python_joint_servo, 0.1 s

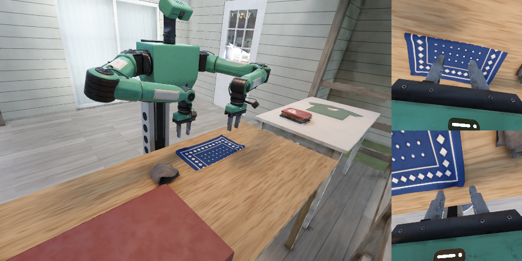R joints 88 40 -106 132 -103 78 -86, 389 -131 933, -1 1 -100, -1 -100 -1, 47. L joints 86 25 -91 100 -94 89 75, 559 51 995, -1 1 -100, 0 -100 -1, 46. Torso joints 682. Base. Camera 1084 -690 1391, -66 61 -44, 65 75 7
right.servo_j([1.528, 0.706, -1.850, 2.299, -1.795, 1.358, -1.508])
right.gripper.move(0.047)
left.servo_j([1.503, 0.433, -1.581, 1.739, -1.636, 1.554, 1.310])
left.gripper.move(0.046)
torso.move(0.682)
base.move(0.000, 0.000, 0.000)

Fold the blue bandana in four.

right.servo_j([1.453, 0.733, -1.892, 2.291, -1.904, 1.303, -1.499])
left.servo_j([1.475, 0.335, -1.604, 1.697, -1.670, 1.540, 1.360])
